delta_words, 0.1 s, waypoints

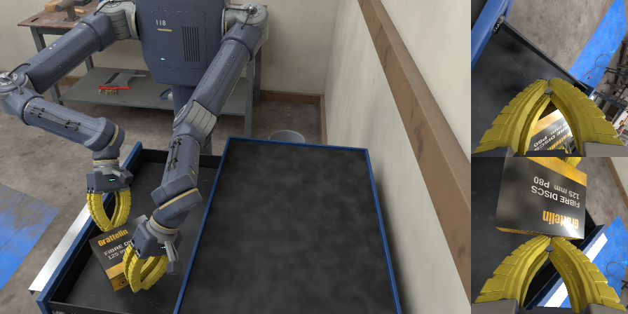R -313 732 670, 8 80 -60, -76 -33 -56, 0. L -219 740 519, -43 87 -26, -70 -50 -51, 0. Camera 1689, 0 60 80, 100 0 0

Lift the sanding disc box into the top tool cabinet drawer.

R left 8 down 38 tipaway 0 L left 10 down 39 away 3 tipaway 0
